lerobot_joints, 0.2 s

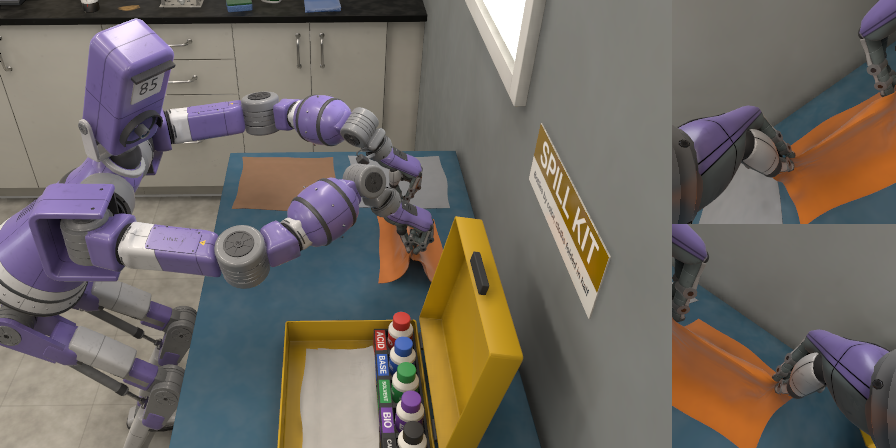R joints 126 18 -73 60 55 -72 41, 751 -92 887, 5 0 -100, 100 0 5, 0, tips 14 40 125, 25 49 125, 8 53 126, -10 43 55. L joints 128 19 -79 59 -121 70 -138, 752 89 888, 5 0 -100, -100 1 -5, 0, tips 15 -37 125, 23 -48 125, 5 -48 126, -10 -43 56. Torso joints 248. Base. Camera 563 -1210 1838, 1 78 -62, 100 -2 0
{"right_j1.pos": 125.5, "right_j2.pos": 18.5, "right_j3.pos": -73.3, "right_j4.pos": 59.6, "right_j5.pos": 54.8, "right_j6.pos": -72.3, "right_j7.pos": 41.2, "right_grip.pos": 0, "right_thumb_x.pos": 14.3, "right_thumb_y.pos": 39.6, "right_thumb_z.pos": 125.2, "right_index_x.pos": 24.9, "right_index_y.pos": 49.1, "right_index_z.pos": 125.2, "right_middle_x.pos": 7.9, "right_middle_y.pos": 52.5, "right_middle_z.pos": 125.9, "right_ring_x.pos": -10.2, "right_ring_y.pos": 43.1, "right_ring_z.pos": 55.4, "left_j1.pos": 128.4, "left_j2.pos": 18.6, "left_j3.pos": -79.0, "left_j4.pos": 59.1, "left_j5.pos": -120.9, "left_j6.pos": 69.8, "left_j7.pos": -138.0, "left_grip.pos": 0, "left_thumb_x.pos": 14.9, "left_thumb_y.pos": -37.0, "left_thumb_z.pos": 125.2, "left_index_x.pos": 23.4, "left_index_y.pos": -48.2, "left_index_z.pos": 125.0, "left_middle_x.pos": 4.6, "left_middle_y.pos": -47.9, "left_middle_z.pos": 126.3, "left_ring_x.pos": -9.8, "left_ring_y.pos": -43.3, "left_ring_z.pos": 55.5, "t1.pos": 247.8, "forward.pos": 0.0, "left.pos": 0.0, "turn_left.pos": 0.0}

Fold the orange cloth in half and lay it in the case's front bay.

{"right_j1.pos": 128.4, "right_j2.pos": 19.8, "right_j3.pos": -74.4, "right_j4.pos": 62.4, "right_j5.pos": 57.1, "right_j6.pos": -74.6, "right_j7.pos": 42.4, "right_grip.pos": 0, "right_thumb_x.pos": 17.9, "right_thumb_y.pos": 65.4, "right_thumb_z.pos": 114.4, "right_index_x.pos": 20.5, "right_index_y.pos": 38.3, "right_index_z.pos": 120.4, "right_middle_x.pos": 5.5, "right_middle_y.pos": 40.5, "right_middle_z.pos": 119.3, "right_ring_x.pos": -10.2, "right_ring_y.pos": 42.3, "right_ring_z.pos": 56.1, "left_j1.pos": 130.5, "left_j2.pos": 19.5, "left_j3.pos": -78.3, "left_j4.pos": 61.5, "left_j5.pos": -119.8, "left_j6.pos": 72.9, "left_j7.pos": -137.5, "left_grip.pos": 0, "left_thumb_x.pos": 17.3, "left_thumb_y.pos": -61.8, "left_thumb_z.pos": 115.4, "left_index_x.pos": 20.0, "left_index_y.pos": -37.3, "left_index_z.pos": 120.4, "left_middle_x.pos": 5.1, "left_middle_y.pos": -36.1, "left_middle_z.pos": 119.5, "left_ring_x.pos": -9.8, "left_ring_y.pos": -43.4, "left_ring_z.pos": 55.5, "t1.pos": 247.8, "forward.pos": -0.1, "left.pos": -0.1, "turn_left.pos": 0.0}
